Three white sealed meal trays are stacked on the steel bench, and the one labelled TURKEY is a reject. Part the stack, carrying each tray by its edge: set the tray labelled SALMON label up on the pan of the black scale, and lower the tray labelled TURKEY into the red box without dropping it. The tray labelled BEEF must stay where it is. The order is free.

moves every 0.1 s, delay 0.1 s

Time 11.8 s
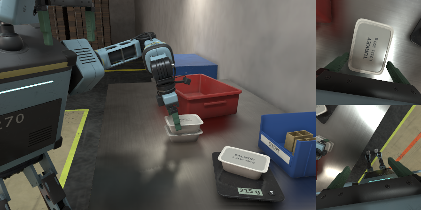C520 R447517406500600500441500419110e395495359 L518599464525597504516500401110e488532536

L500503500500499500500
hold
L500500500500500500475
hold
hold
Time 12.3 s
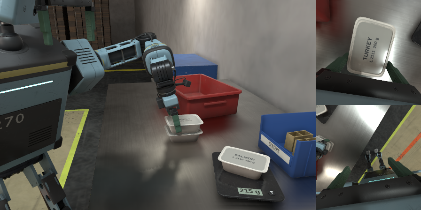C520 R447517406500600500441500419110e395495359 L518600464525597505517500401096e488532536

hold
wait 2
L500488500
L501474501
L503461507500503500500
L505454515500506500500
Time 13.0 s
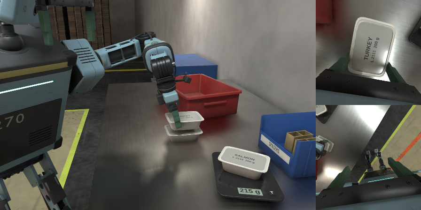C520 R447517406500600500441500419110e395495359 L518592465525597504516500401095e486530538

L510457526500509499500
L514467536500513499500
L516479544500516500500
L518488548500517500500
L519494549501517499500
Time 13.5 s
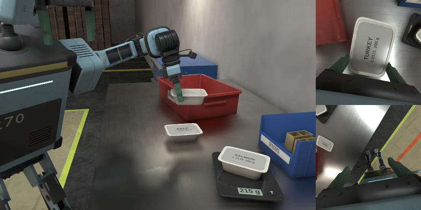C520 R447517406500600500441500419110e395495359 L525574483525597497493499400095e476541553

L519497550501518499500
L519497550500518499500
L519497550500518499500
L519497551501517499500e489518508
L519497551501517499500e493509505
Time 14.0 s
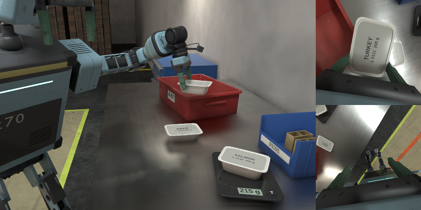C520 R447517406500600500441500419110e395495359 L534573511523597488460499408095e468557560

L519497551501518499500
L519497550501518499500
L519498550501517499500
L518502551501517499500
L517513548501516499500
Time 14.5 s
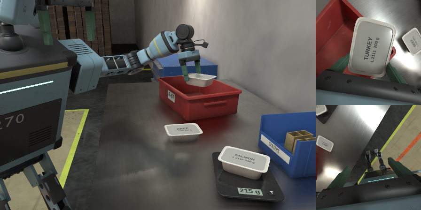C520 R447517406500600500441500419110e395495359 L544573539518597481432499427095e468557561

L516525542501514499500
L512538531501510499500
L508546519501506499500
L504550509501503499500
L502547503
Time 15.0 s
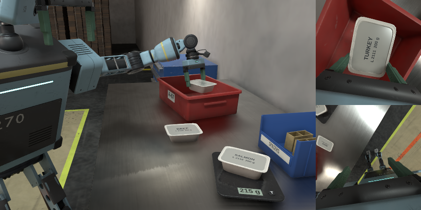C520 R447517406500600500441500419110e395495359 L549591556515597479418500442095e467560561

L501538501e495509503
L500526500e496503503
L499513500
L500503500
hold
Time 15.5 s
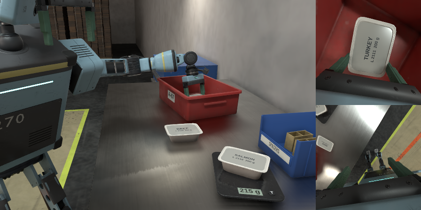C520 R447517406500600500441500419110e395495359 L549607556515597479418501443095e465563562

L500499500
hold
L500502500
L500504500499500500500
L500504500
L500504500
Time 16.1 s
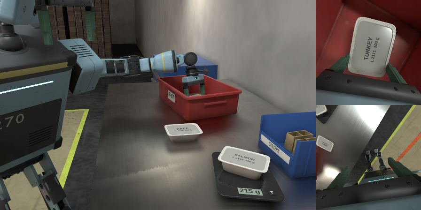C520 R447517406500600500441500419110e395495359 L550608557515597479418500443095e465563562

L500504500
L500504500
L500505500
L500505500
L500499500
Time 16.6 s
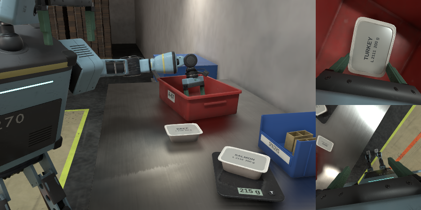C520 R447517406500600500441500419110e395495359 L550610557515596479418500443095e465563562

hold
hold
hold
hold
hold
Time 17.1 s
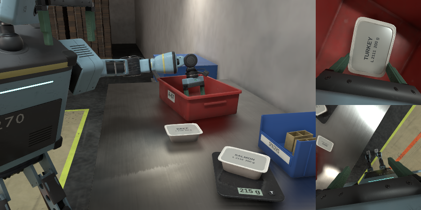C520 R447517406500600500441500419110e395495359 L550609557515596479418500443095e465563562

L500500499500500500515
hold
L499500500
hold
L500495500
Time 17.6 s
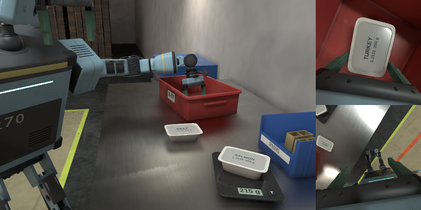C520 R447517406500600500441500419110e395495359 L549609556515596479418500443110e465563562

L500484500
L500472500
L500462500
L501455500
L500453500
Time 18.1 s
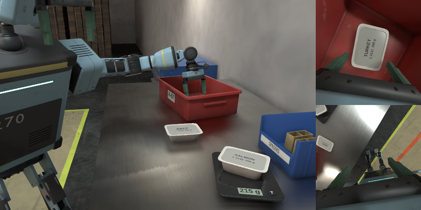C520 R447517406500600500441500419110e395495359 L550596556515596478418500443110e467559561

L500455500
L500459500
L500465500
L500474500501500500500
L500483500
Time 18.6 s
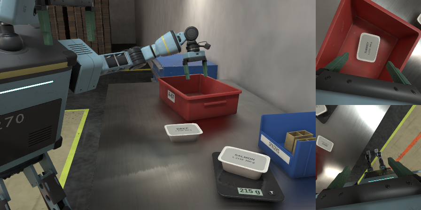C520 R447517406500600500441500419110e395495359 L550574556515596478418500443110e471550558

hold
L500499500
hold
hold
hold
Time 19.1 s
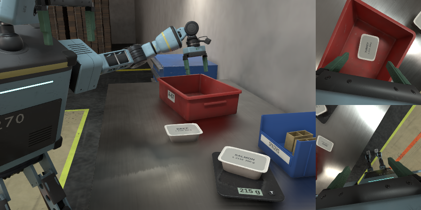C520 R447517406500600500441500419110e395495359 L550571556515597479418500443110e472549558

hold
hold
hold
hold
hold
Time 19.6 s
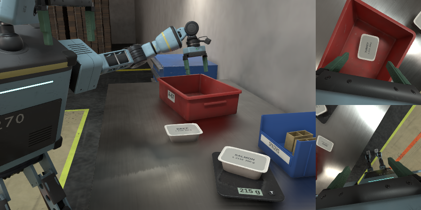C520 R447517406500600500441500419110e395495359 L550571556515597479418500443110e472549558

done
